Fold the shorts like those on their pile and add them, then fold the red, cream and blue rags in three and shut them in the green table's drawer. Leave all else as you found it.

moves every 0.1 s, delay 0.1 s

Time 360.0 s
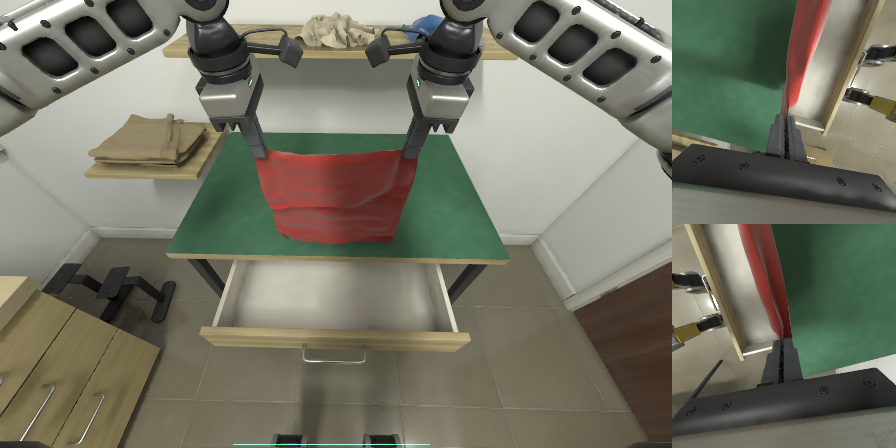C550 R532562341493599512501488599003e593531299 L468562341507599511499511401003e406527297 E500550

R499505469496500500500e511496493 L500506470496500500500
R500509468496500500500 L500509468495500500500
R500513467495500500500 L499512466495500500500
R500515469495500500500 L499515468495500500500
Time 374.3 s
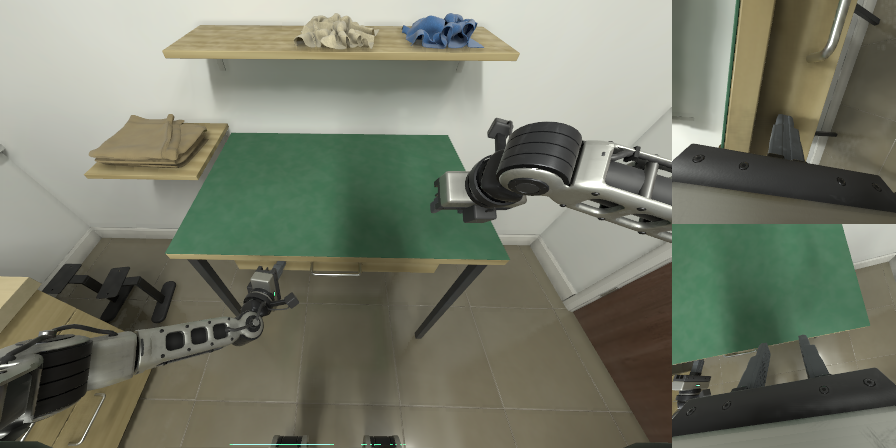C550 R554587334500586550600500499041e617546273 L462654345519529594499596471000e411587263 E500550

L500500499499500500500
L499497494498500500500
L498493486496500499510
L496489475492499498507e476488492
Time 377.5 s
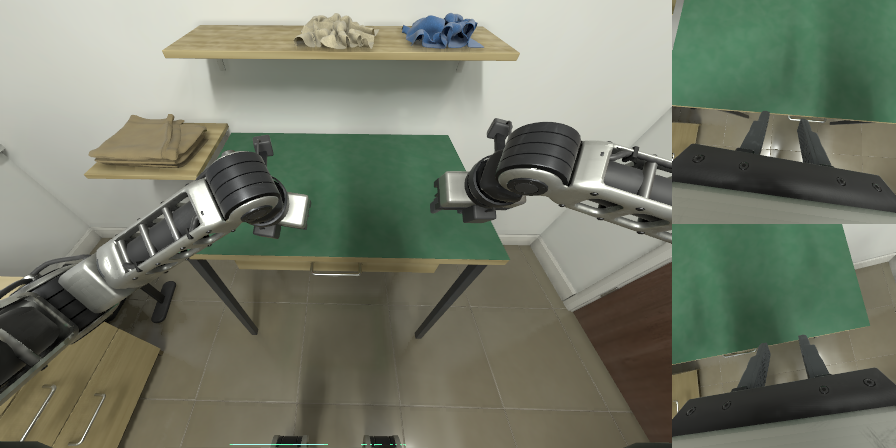C550 R554587334500587550600500499041e617546273 L477590331500585553599506489040e416577282 E500550

L506492506498493496503
L503496503
hold
L500500500500500500500
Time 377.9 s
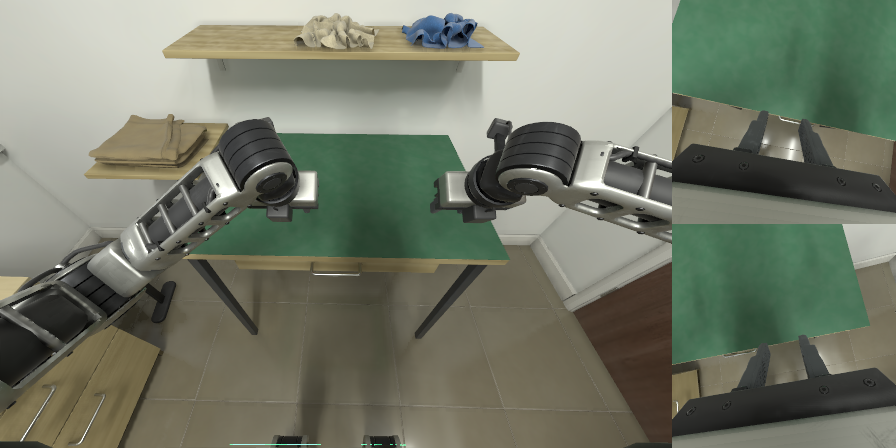C550 R554587334500587550600500499041e617546273 L480587334500587550600500499043e422576286 E500550

hold
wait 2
B503500498
B512500492
L500501501 B526500484
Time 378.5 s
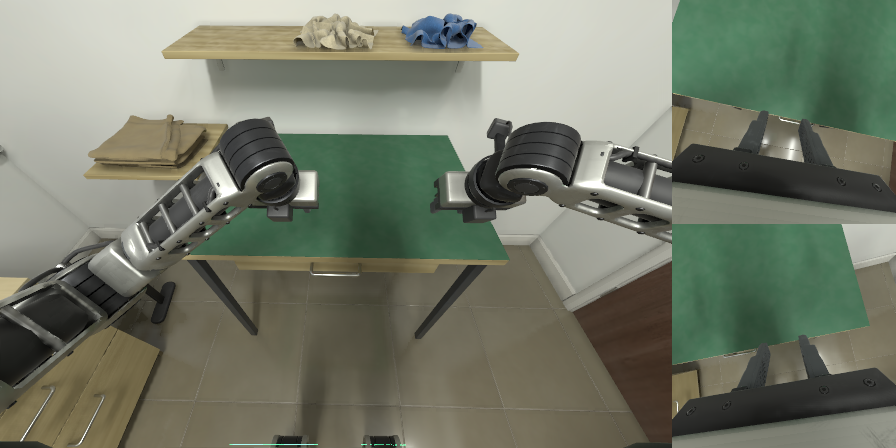C550 R554587334500586550600500499041e617546273 L480586334500587550600500499043e422576285 E500550

B540499476
R501501502 L501502503 B551498469
B558498464
B562498461
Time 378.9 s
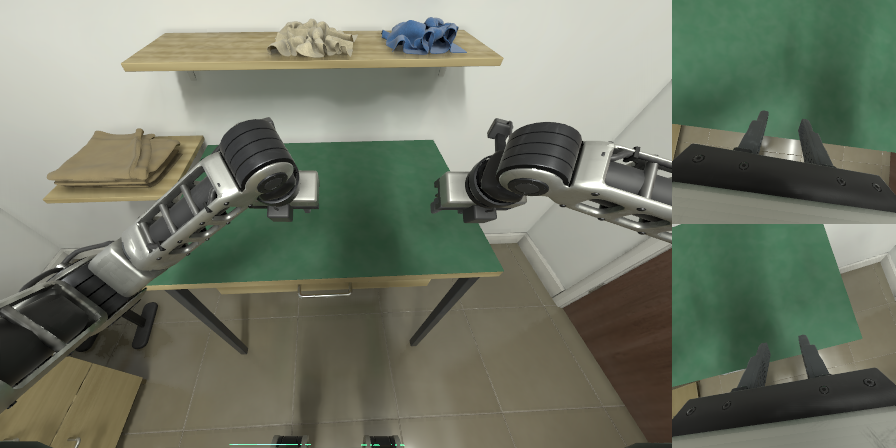C550 R554587334501586550600500499041e617546271 L480587334501587550600500499043e421576281 E500550

L500500500 B564498461
B562498462
B557498464
B548498469
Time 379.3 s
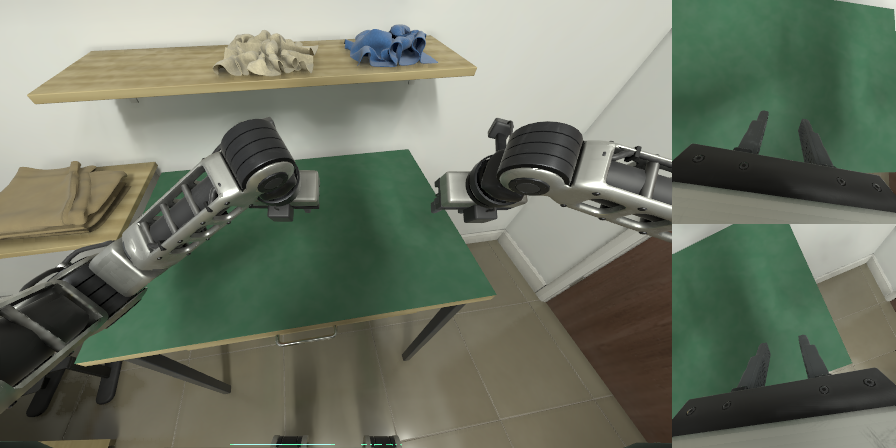C550 R554587333500587550600500499041e617546271 L480587334500587549600500499043e421576281 E500550

B538499476
B525500484
R499499499 B512500492
L499499498
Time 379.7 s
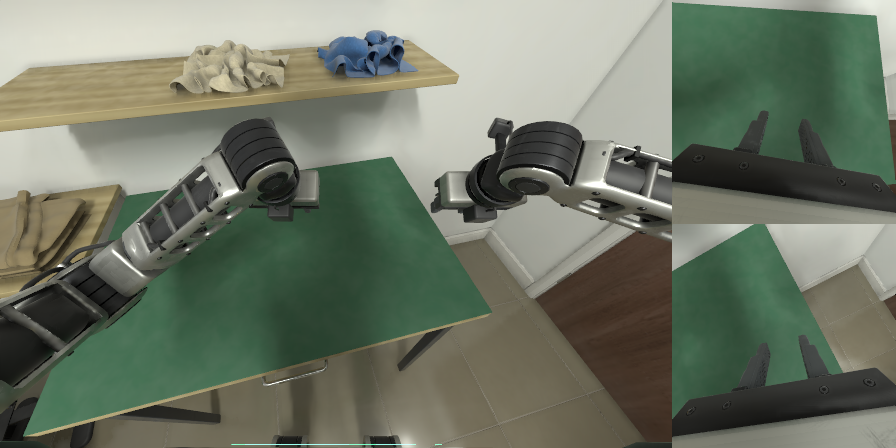C550 R554587333500587550600500499041e617546272 L480587334500587549600500499043e422576284 E500550

hold
hold
hold
hold
